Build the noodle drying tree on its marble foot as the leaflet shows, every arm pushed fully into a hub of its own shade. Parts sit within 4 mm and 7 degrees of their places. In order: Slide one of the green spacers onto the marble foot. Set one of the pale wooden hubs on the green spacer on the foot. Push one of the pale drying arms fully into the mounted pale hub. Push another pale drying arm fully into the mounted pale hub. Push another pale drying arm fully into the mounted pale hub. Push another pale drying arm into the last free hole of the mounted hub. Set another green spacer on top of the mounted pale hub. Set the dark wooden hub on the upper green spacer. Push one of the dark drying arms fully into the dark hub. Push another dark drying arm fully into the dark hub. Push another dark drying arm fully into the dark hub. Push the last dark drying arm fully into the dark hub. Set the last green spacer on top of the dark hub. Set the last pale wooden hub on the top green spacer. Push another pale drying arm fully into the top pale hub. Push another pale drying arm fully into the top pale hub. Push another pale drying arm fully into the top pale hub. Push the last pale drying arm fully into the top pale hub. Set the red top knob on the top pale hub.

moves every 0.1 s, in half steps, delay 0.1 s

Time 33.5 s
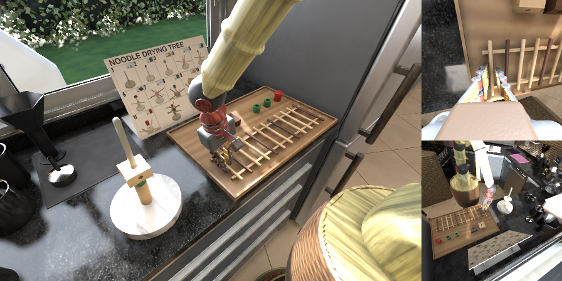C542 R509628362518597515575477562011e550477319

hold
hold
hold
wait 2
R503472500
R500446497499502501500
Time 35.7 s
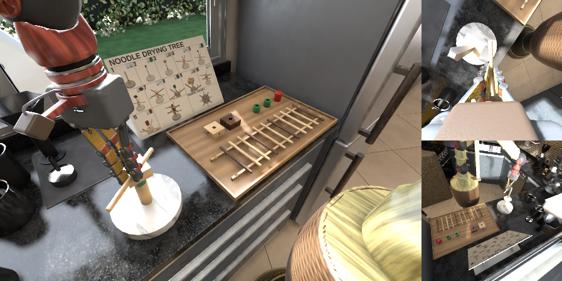C542 R458579311508600498594492467008e548468298

R386548479504556510500
R407558499504548510500
R431556508503538508500
R464542518502528507500
R489528523501518504500
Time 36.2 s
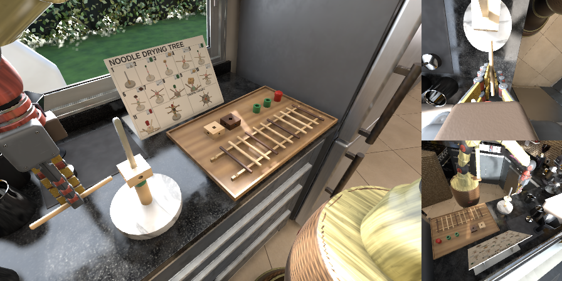C542 R430592307502600499568498427008e526481298

R507514524501510504500
R517506519
R514500511501502501500
R507500504
hold
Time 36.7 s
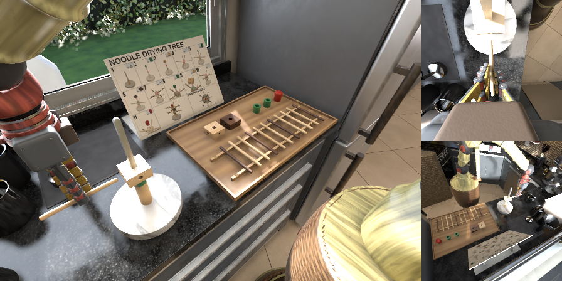C542 R431595311499600500563500423008e527481300

hold
hold
hold
hold
hold
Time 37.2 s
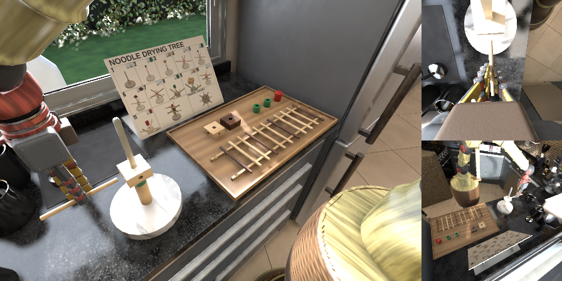C542 R431595312500600500563500423008e527481300

R504496499
R507496501
R511496505
R514496508
R513496507
R510498504
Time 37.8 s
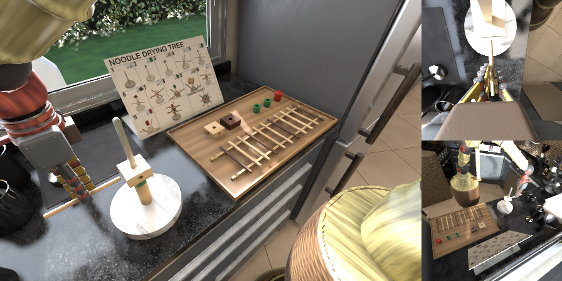C542 R433595313500600500563500423008e528480300

R507498504
R507496504
R510496504
R511496505
R513496507
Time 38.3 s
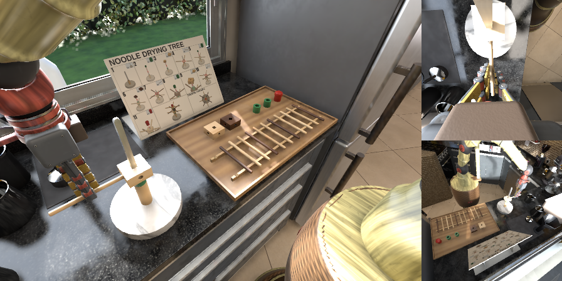C542 R434595314500600500563500423008e529480301

R513494507
R513496507
R511496505
R510496504
R509496503
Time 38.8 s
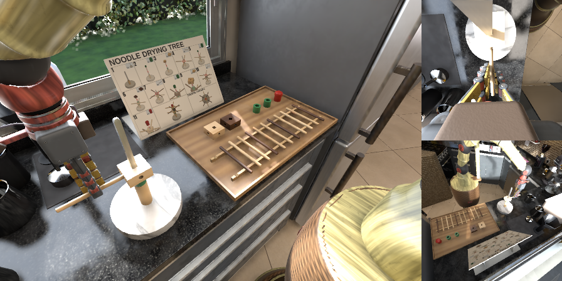C542 R437595316499600500563500423008e530479301

R507496504
R506496503
hold
R506496500
hold
hold
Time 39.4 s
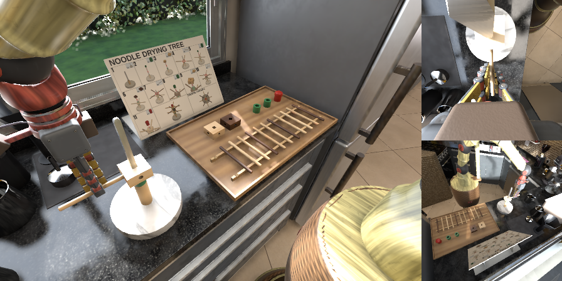C542 R437595316499600500563500423008e531478302

hold
hold
hold
hold
hold
R503496500
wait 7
R503496500500500500513
hold
hold
R504496499
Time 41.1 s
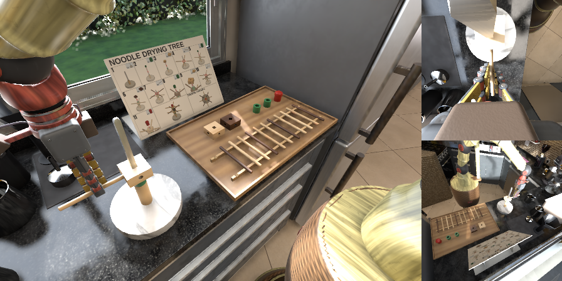C542 R437595316500600500563500422008e531478302

hold
hold
hold
hold
R504474501
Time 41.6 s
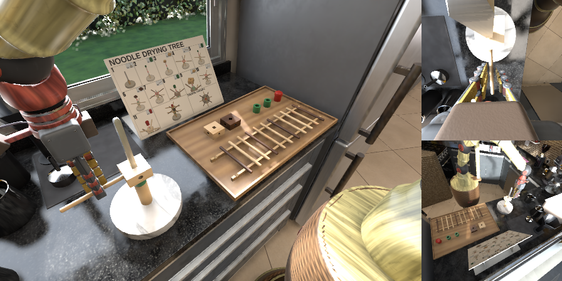C542 R437595316500600500563500422022e531478302

R507450501
R517434497500496500500
R534440491499490499506
R561462483497478497500
R587484481496468496500
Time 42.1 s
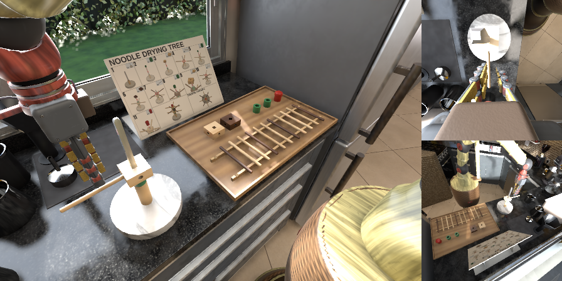C542 R442583315500600499567500426022e537474301

R614500485497458494500
R629506496496450493500
R633514515496444490500
R628522534496444490500
R616530556498444490500
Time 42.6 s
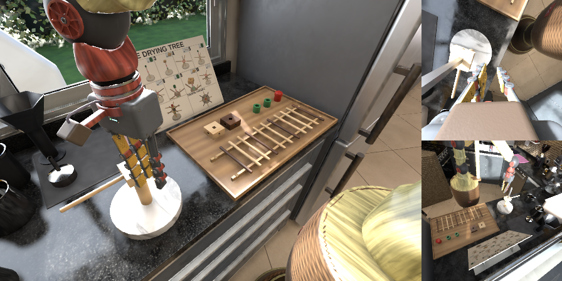C542 R472585315506600497592494461028e556465298

R607534573498444490500
R598536586500446489500
R589540597501450490500
R582542605503452491500
R580542607503452491500
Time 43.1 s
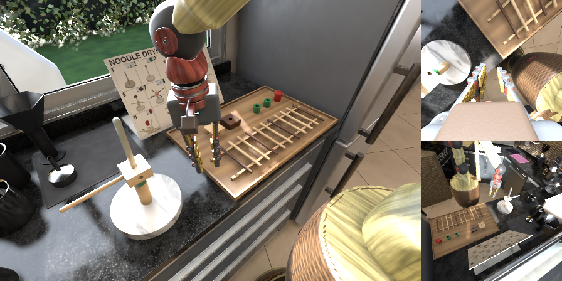C542 R498596336513599500599487508028e566464302

R580540607503452491500
R580542607506452491500
R577544605507452493500
R571544596507454493500
R558544578506464494500
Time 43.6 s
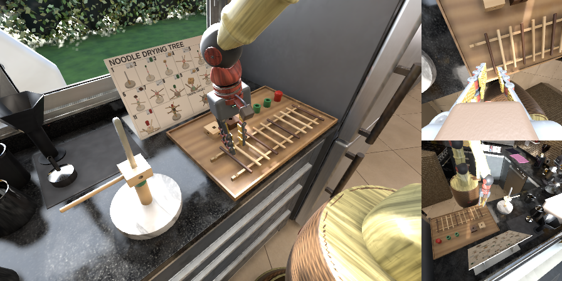C542 R517607364517598509586481548028e566467311

R543546559504474496500
R526542536504484499500
R513536518504492499500
R504522507
R503506503
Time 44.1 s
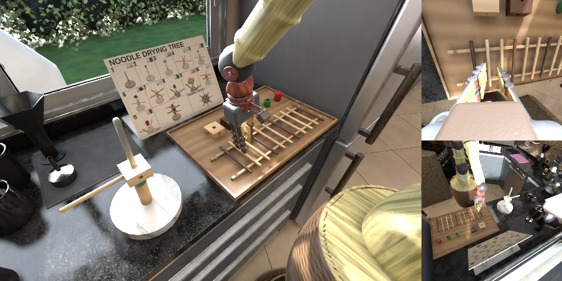C542 R525619375518597514576477562028e563471319

hold
hold
R501512501
R501526501
R501532501
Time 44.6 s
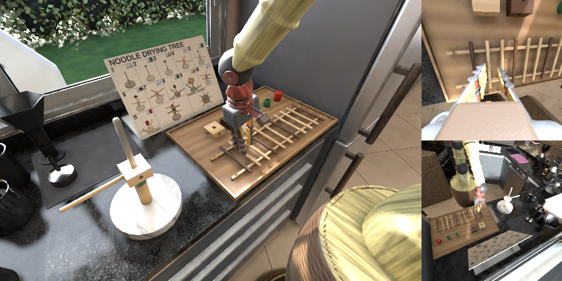C542 R525621375518597515576477561028e562472320

R501528501
R503522500
R504518499
hold
R503500500
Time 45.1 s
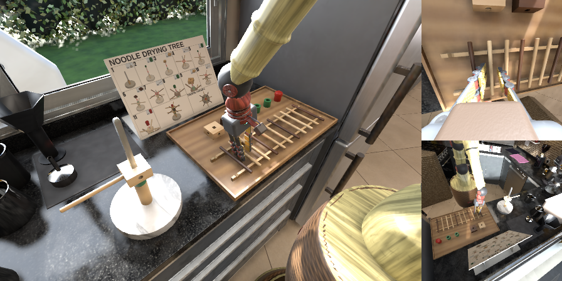C542 R525628375518597515576477561028e558475324

hold
R501498499500500500472
hold
hold
R503496500
hold
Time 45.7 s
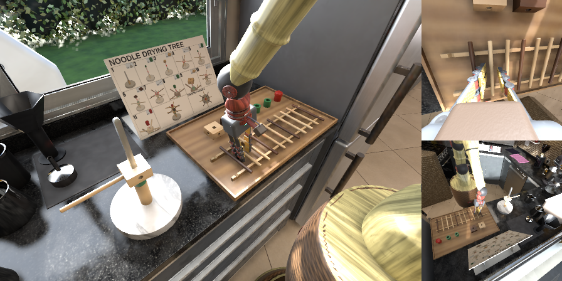C542 R525628375518597515576477561027e557476324

hold
hold
hold
hold
hold
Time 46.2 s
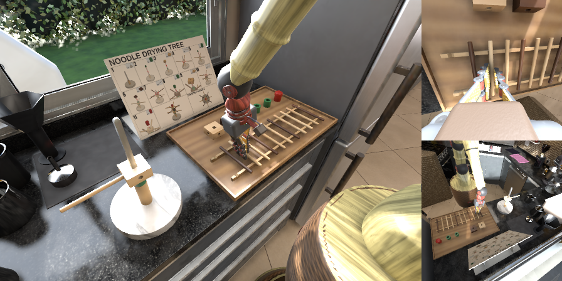C542 R525628375518597515576477561009e558476324

hold
hold
R503474500
R501448499
R490426487499500501500
R478424471497500503500
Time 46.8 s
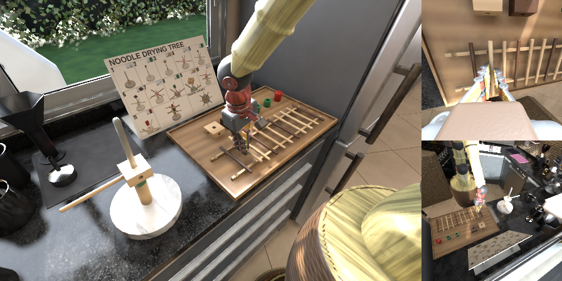C542 R524622375518597515576477561008e560473322

R451436447496500504500
R429454426494500506500
R413466408493500507500
R409470398492500509500
R413470391492500509500
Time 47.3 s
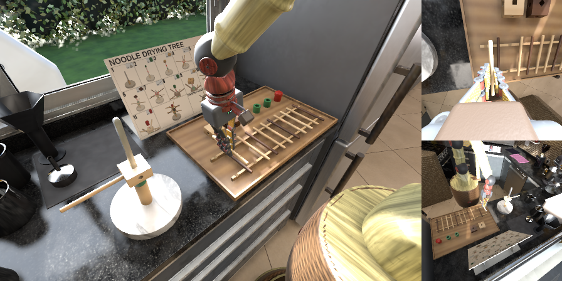C542 R508608358513598512576482562008e563467311

R420470387490500510500
R427470382490500510500
R433470380490500510500
R440470375490500510500
R447472376490500510500
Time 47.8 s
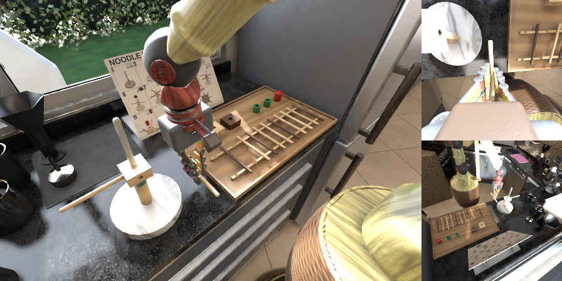C542 R488601328506600506577491563008e562466301

R454476395492500509500
R460480420492500506500
R464484451493500504500
R466488478496500504500
R473494499
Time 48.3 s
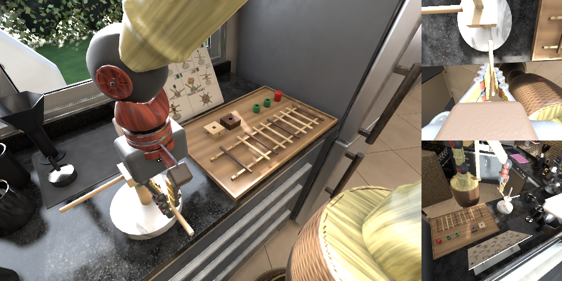C542 R476596307501600501577499564008e561465295

R479496510
R490496510
hold
R503496500
hold
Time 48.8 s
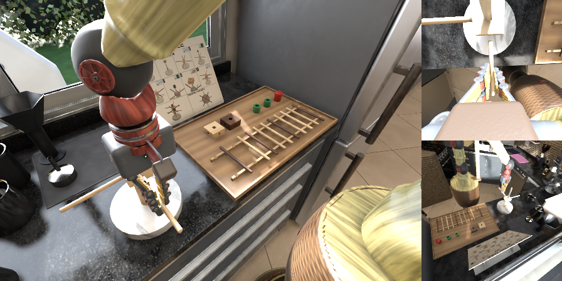C542 R472595308500600500577500563008e558466296

hold
hold
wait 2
R503496500
R500496503
R496498504
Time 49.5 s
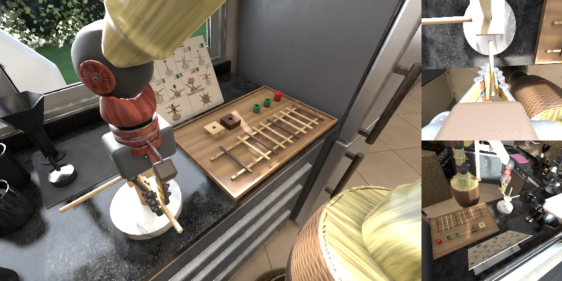C542 R472595308500600501577500563008e558466296

R493498507
R494498509500498500500
R499496507
R500496506
R499496504
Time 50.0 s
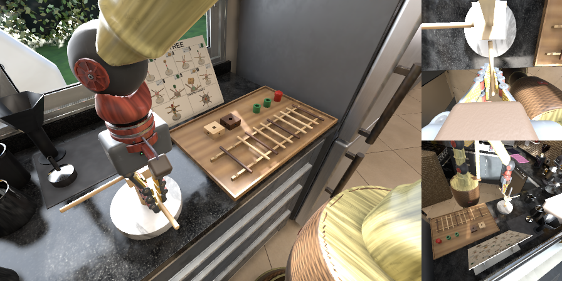C542 R470596310500600500577500564008e556466297

R499496504
R497496506
R496496507
R494496509
R496496510
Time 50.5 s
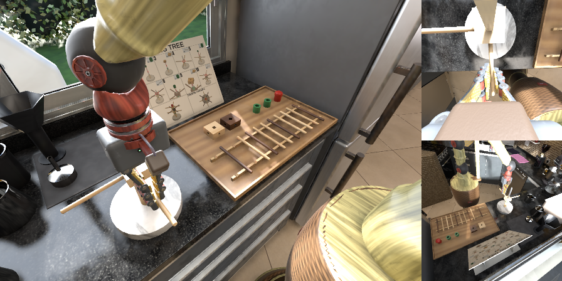C542 R469596312500600500577500564008e555467298

R497496509
R500498506
R499496504
R499496504
hold
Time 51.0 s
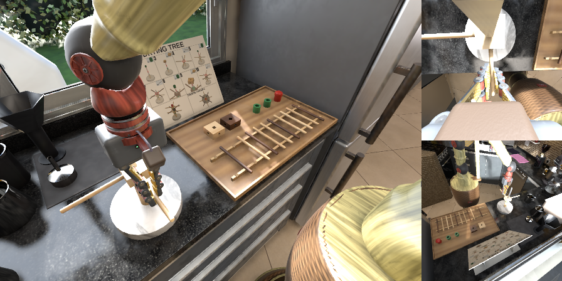C542 R467596314500600500577500564008e553467298

hold
hold
hold
R501496501500500500513
hold
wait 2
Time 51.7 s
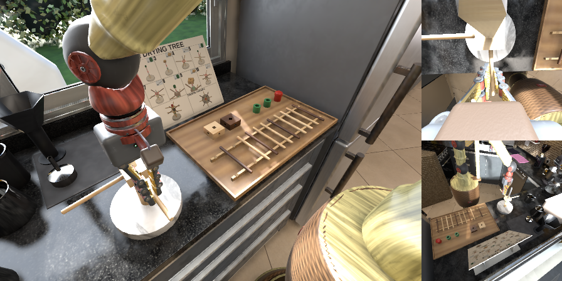C542 R467595314500600500577500564009e553468299

hold
hold
hold
hold
hold
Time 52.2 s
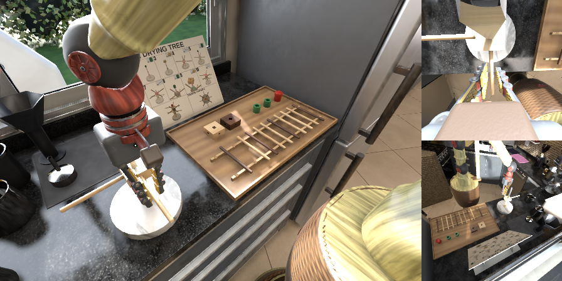C542 R467595314500600500577500564022e553468299

R503472500
R506448500
R513440510
R527454521501500499506
R543480542503500497500
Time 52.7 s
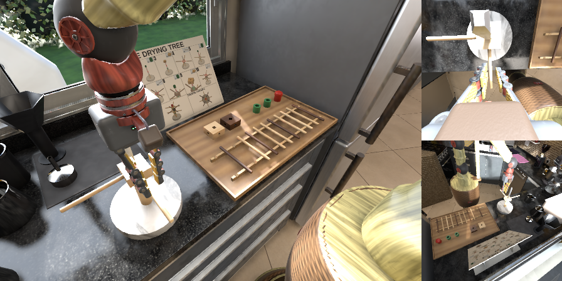C542 R468587315500600500577500564022e557465298

R560510561504502496500
R581530581504502493500
R594536593506500491500
R601538597508500491500
R601540597508500491500
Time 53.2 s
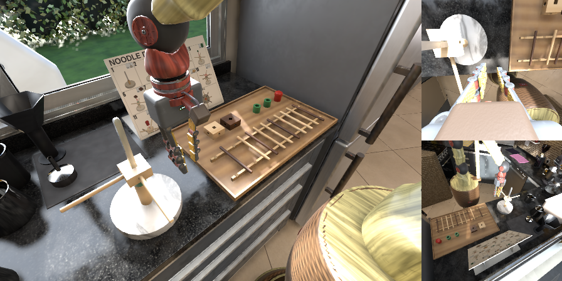C542 R487592335505600504577494564028e564464301

R601538597508500491500
R601540597508500491500
R599540599508500491500
R602540599508500491500
R599538599508502491500
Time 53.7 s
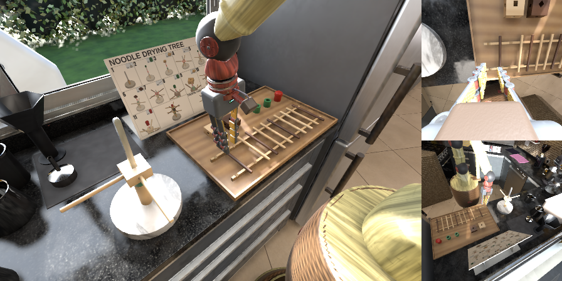C542 R512603361511599509576485563028e568465308

R595538594508502491500
R581544578508500491500
R562546557
R536546532
R516540515504500499500
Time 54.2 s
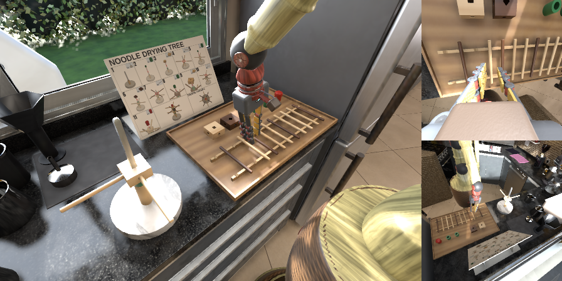C542 R532615381517598513576479562028e568469319

R504524504
hold
hold
hold
R503518500
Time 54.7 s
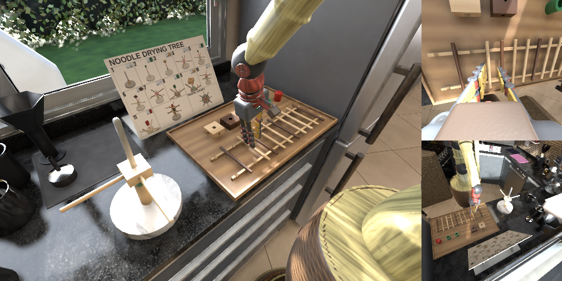C542 R533619382517597514576477561028e566471322

R501540499
R503544497
R503532497500498500500
R504514499
hold
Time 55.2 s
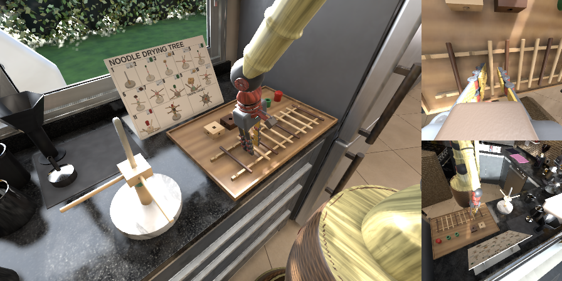C542 R533628382518597514575477562028e562475326

R504498499
R503498500500500500472
hold
hold
hold
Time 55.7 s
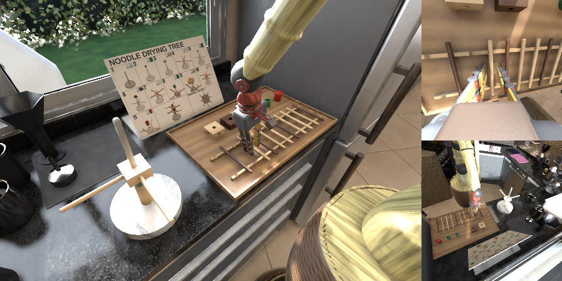C542 R533628382518597515575477562028e562476327

hold
hold
hold
hold
hold
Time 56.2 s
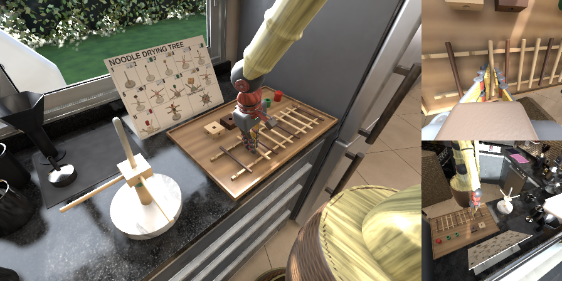C542 R533628382518597515575477562009e562476327

hold
hold
hold
R503474497
R500446497500498500500
R487424490499488501500
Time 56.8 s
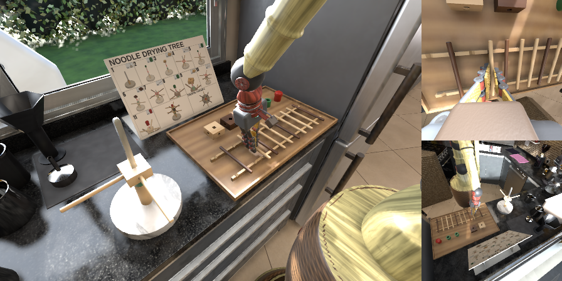C542 R533625382518597515575477562008e562475326

R473418482497472503500
R447430471493452504500
R429450462492438506500
R421466458490430504500
R419468458487426504500
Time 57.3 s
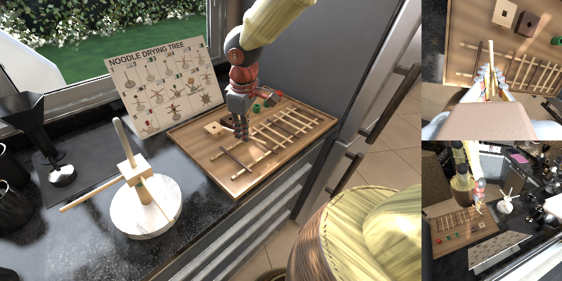C542 R520609375509598516547482586008e569467315

R419468455487424504500
R419468455489424503500
R420470453487426502500
R420470453487426499500
R420470456487428499500
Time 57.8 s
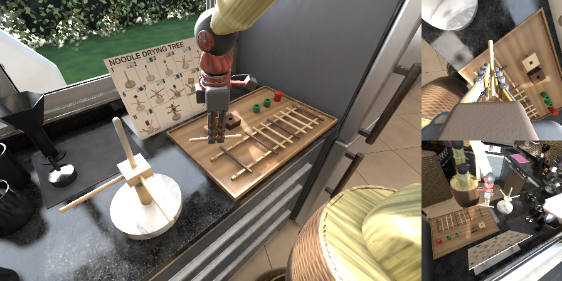C542 R499601363499600508482492598008e566465311

R426472459489432497500
R439478463491448497500
R450484466496466499500
R463492470497480500500
R470494476497488500500
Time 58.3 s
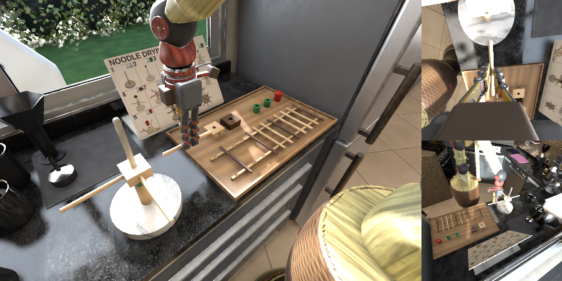C542 R481596353500600501440499580008e558466311

R476496479
R478496482499498501500
R488496486
hold
R503496500
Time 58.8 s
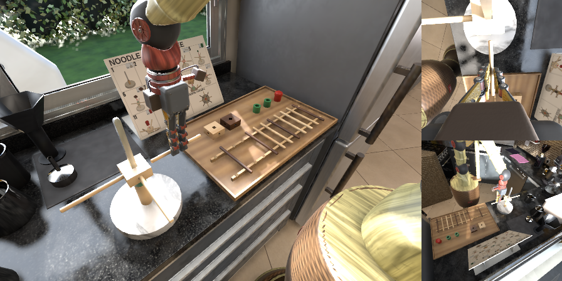C542 R476595348500600500437500577008e554467310

hold
hold
hold
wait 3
R501496499
R499496496500498500500
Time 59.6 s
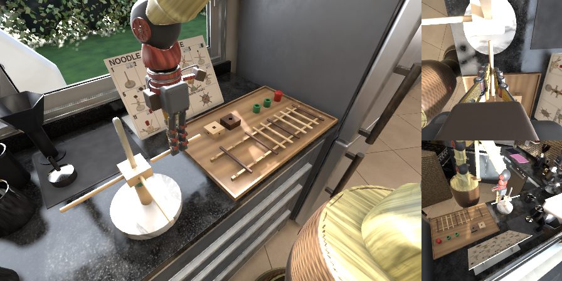C542 R476595348500600500437500577008e554467310

R496496493
R494496492
R494496492
R497496494
R499496496
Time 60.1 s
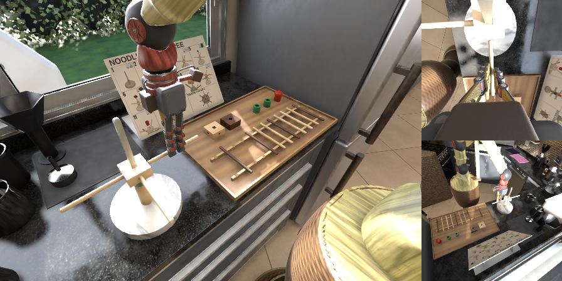C542 R474595347500600500436500577008e553468310

R499496496
R496496493
R494496492
R494496492
R494496492
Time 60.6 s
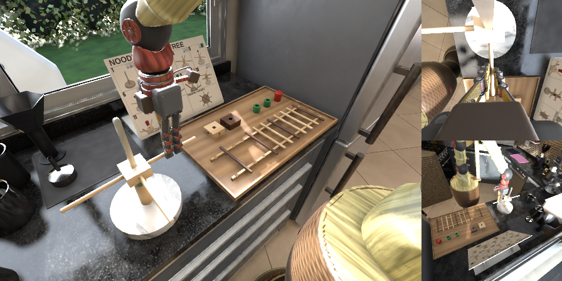C542 R472595346500600500436500577008e552468310

R496496493
R497496494
R497498494
R497498494
R499496496
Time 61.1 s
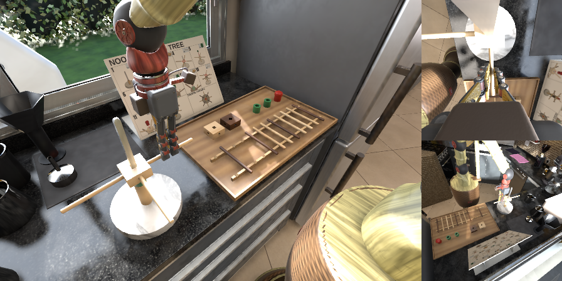C542 R470595344500600500436500577008e551468309

hold
hold
hold
hold
R501496499
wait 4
